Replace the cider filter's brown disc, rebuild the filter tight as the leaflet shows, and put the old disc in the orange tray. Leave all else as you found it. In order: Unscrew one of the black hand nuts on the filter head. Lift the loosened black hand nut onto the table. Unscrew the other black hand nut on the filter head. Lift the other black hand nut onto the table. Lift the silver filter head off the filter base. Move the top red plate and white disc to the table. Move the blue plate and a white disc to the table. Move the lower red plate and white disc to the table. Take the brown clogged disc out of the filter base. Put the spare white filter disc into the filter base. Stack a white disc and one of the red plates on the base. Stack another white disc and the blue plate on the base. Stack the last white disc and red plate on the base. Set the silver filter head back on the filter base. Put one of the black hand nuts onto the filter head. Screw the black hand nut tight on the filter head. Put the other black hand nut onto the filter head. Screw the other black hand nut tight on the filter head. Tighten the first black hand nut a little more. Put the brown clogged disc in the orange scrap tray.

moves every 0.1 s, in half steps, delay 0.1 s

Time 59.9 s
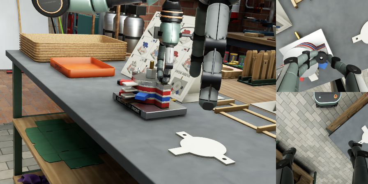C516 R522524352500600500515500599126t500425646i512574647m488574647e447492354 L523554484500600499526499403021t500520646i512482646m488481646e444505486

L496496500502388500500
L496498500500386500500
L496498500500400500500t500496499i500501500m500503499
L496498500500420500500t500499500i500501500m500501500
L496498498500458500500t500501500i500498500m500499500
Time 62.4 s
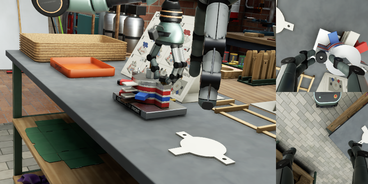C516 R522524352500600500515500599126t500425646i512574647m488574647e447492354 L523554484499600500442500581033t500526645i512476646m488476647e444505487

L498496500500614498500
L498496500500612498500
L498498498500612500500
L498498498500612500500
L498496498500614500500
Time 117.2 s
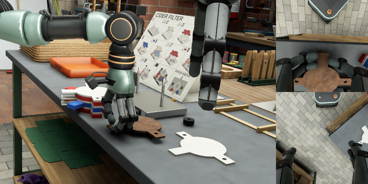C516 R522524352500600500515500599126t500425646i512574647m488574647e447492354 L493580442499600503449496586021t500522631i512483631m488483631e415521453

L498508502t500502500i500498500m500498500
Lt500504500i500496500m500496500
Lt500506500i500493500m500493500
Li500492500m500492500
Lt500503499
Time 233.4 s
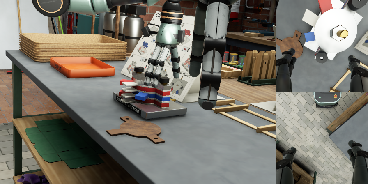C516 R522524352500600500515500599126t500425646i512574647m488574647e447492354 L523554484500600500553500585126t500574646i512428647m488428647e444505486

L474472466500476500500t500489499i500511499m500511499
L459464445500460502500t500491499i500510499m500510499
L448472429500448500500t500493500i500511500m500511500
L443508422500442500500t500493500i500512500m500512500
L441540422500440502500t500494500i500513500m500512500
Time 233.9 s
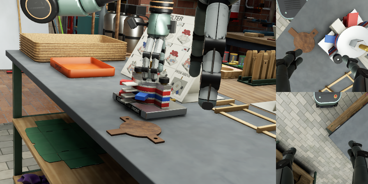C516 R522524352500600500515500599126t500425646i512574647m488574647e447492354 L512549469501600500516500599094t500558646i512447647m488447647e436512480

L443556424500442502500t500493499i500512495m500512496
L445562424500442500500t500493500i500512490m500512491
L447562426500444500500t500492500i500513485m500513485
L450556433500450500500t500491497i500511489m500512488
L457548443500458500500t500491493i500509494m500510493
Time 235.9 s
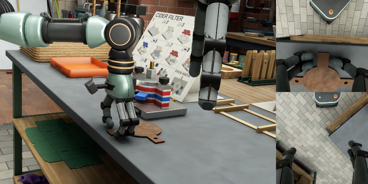C516 R522524352500600500515500599126t500425646i512574647m488574647e447492354 L493581442500600500449500586037t500528629i512474630m488474630e415521455

hold
Lt500497500i500502500m500502500
Lt500494500i500505500m500505500
hold
Li500505500m500505500
Lt500498500i500505500m500505500
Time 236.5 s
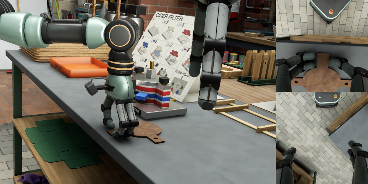C516 R522524352500600500515500599126t500425646i512574647m488574647e447492354 L493582443500600500449500586027t500522629i512479630m488478630e415521455

Lt500498500i500505500m500505500
Lt500497500i500505500m500505500
Lt500502500i500500501m500505500
Lt500498498i500502499m500502499
hold
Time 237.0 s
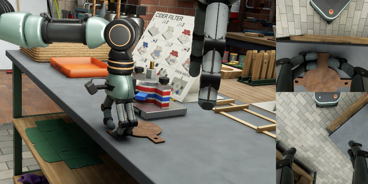C516 R522524352500600500515500599126t500425646i512574647m488574647e447492354 L493581442500600500449500586022t500522629i512483630m488483631e415521455

Lt500495498i500503499m500502499
L498496500i500503499
L498494500t500494498i500504499m500503499
L498494500m500504499
Lt500493497i500505498m500505498
hold
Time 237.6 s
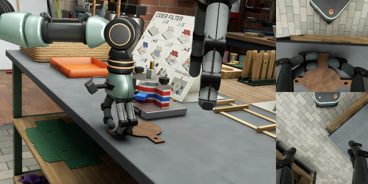C516 R522524352500600500515500599126t500425646i512574647m488574647e447492354 L493581443500600500449500586022t500521630i512483631m488483631e415521455

Lt500492496i500507497m500506497
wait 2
Lt500491496i500508497m500508497
hold
Lt500490495m500508496
Lt500489494i500509496m500508496
hold
Lt500488493m500509495
hold
Lt500487493i500510495m500510495
L500488500
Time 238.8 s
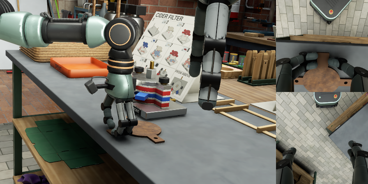C516 R522524352500600500515500599126t500425646i512574647m488574647e447492354 L493581443500600500449500586021t500522630i512483631m488483631e415521455

L498476500t500486492i500511494m500511494
L498450502500498498500
L496424508t500485491i500512494
L493406522500500500500t500484491m500512493
L489400539
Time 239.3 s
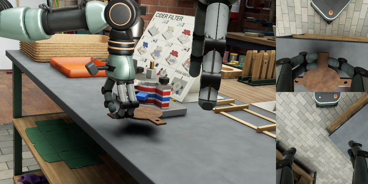C516 R522524352500600500515500599126t500425646i512574647m488574647e447492354 L493565445501600500449500586021t500521630i512483631m488483631e415521457

L482412563
L479426583500498500500
L476438591
L476446589
L480454587
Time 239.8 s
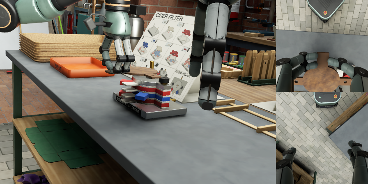C516 R522524352500600500515500599126t500425646i512574647m488574647e447492354 L488546466501600500448500585021t500521631i512483631m488483631e416514490

L487466581500498502500
L495472584
L512482591
L532490602498498500500
L541496605
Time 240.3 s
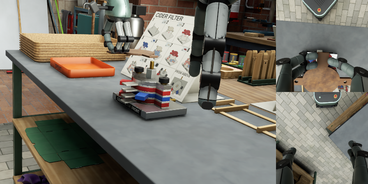C516 R522524352500600500515500599126t500425646i512574647m488574647e447492354 L490540491500600500447500585021t500521631i512483631m488483631e417487523

L542500603500498500500
L531508584
L520516559
L510518533502500498500
L503516514
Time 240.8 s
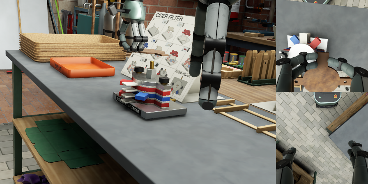C516 R522524352500600500515500599126t500425646i512574647m488574647e447492354 L498543511500600499446501584021t500521631i512483631m488483631e420480526

L498508502
hold
hold
hold
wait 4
B499503504
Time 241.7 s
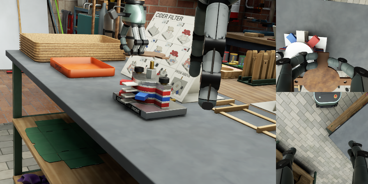C516 R522524352500600500515500599126t500425646i512574647m488574647e447492354 L498545512500600500446500584021t500521631i512483631m488483631e419481526

B497513514
B494528529
B490541543
B487550554
B484556561
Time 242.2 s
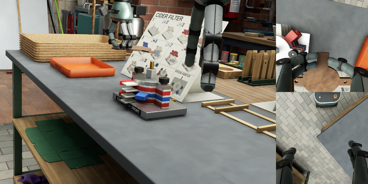C516 R526525387500600500503500600126t500425646i512574647m488574647e450492380 L482545542500600500436500577021t500521631i512483631m488483631e401481547

B484557562
B485554560
B488546552
B490536540
B494523526
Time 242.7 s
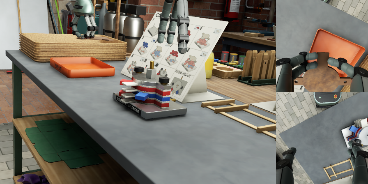C516 R520524446500600499482501598126t500425646i512574647m488574647e449492422 L445545589500600499422501562021t500521631i512483631m488483631e367481576

B498510511
Lt500484489i500511495
hold
hold
hold
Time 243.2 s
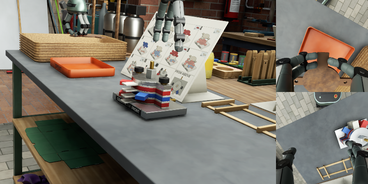C516 R520525449500600500481500598126t500425646i512574647m488574647e448492426 L443544591500600500420500561021t500521630i512483631m488483631e364482578

hold
hold
hold
hold
hold
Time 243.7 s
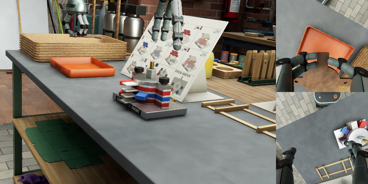C516 R519524451500600500480500598126t500425646i512574647m488574647e448492427 L442545592500600500420500561021t500521630i512483631m488483631e363481578

L496516498
L496542500
L496574500
L496596500
L496600498
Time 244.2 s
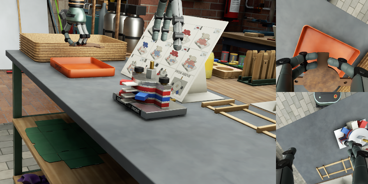C516 R519524451500600500480500598126t500425646i512574647m488574647e448492427 L442560592500600499420501560021t500521630i512483631m488483631e365492571

L498590498
L498572498
L498556498t500488492i500509496m500510495
L498538498t500496498i500503499m500503499
L498516498t500501500i500499500m500499500
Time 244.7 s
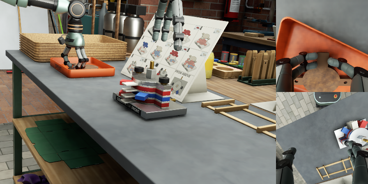C516 R519524450500600500480500598126t500425646i512574647m488574647e448492427 L442579592500600499420500561021t500521630i512483631m488483631e370502562

L498504498t500502500i500498500m500498500
Lt500504500i500496500m500496500
Lt500506500i500493500m500493500
Lt500506500i500492500m500492500
Lt500503499m500494499
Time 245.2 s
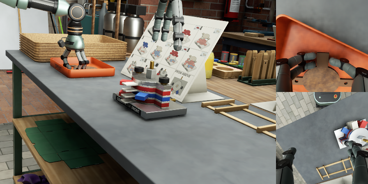C516 R519524450500600500480500598126t500425646i512574647m488574647e448492427 L442580592500600500420500561033t500527630i512477631m488477631e370502561

hold
hold
L498482498i500500499
L498462498
L498438498
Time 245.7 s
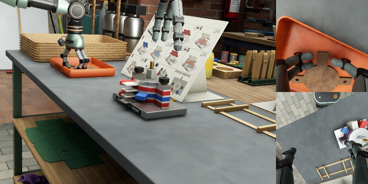C516 R520524450500600500480500598126t500425646i512574647m488574647e448492427 L442577592500600500420500561037t500528629i512474631m488473630e369501563

L498420498t500504500i500496500m500496500
L498414498t500508505i500487509m500488509
L498418498t500512512i500487513m500487513
L498440498t500513514i500491511m500491511
L498466498i500494507m500494507
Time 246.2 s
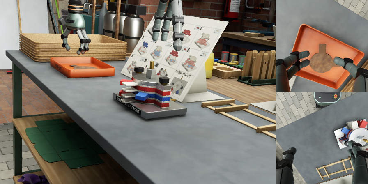C516 R519524450500600500480500598126t500425646i512574647m488574647e448492427 L442557592500600500420500561063t500540640i512460642m488460642e364490573

L498484498t500504504i500497503m500497503
hold
hold
hold
hold
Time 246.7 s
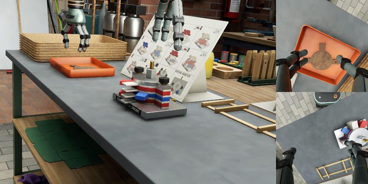C516 R519524450500600500480500598126t500425646i512574647m488574647e448492427 L442555592500600500420500561070t500544644i512457645m488457645e364489574

hold
hold
hold
hold
hold
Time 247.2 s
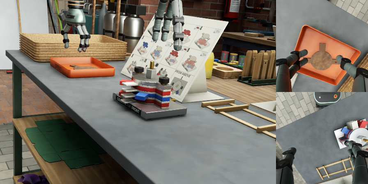C516 R519524450500600500480500598126t500425646i512574647m488574647e448492427 L442555592500600500420500561070t500544644i512457645m488457645e364489574

hold
hold
hold
hold
hold
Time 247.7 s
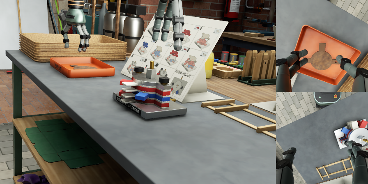C516 R519524450500600500480500598126t500425646i512574647m488574647e448492427 L442555592500600500420500561070t500544644i512457645m488457645e364489574

done
